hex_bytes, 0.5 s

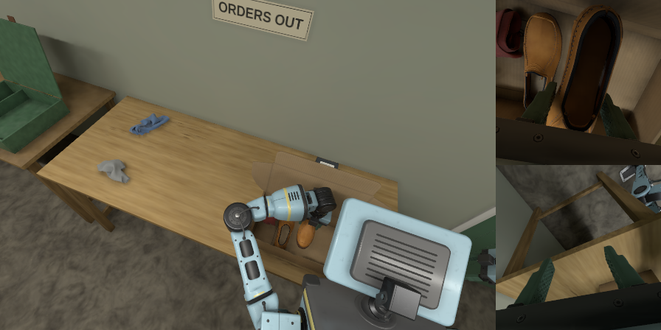R 869 900 238, -28 94 19, -57 0 -82, 70. L 315 933 411, 0 100 0, 94 0 -35, 59. Base. Camera 1071, 5 79 61, 100 -6 0

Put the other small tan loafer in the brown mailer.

8008008008008008005CD8017FCAB88027FB81B833800800800
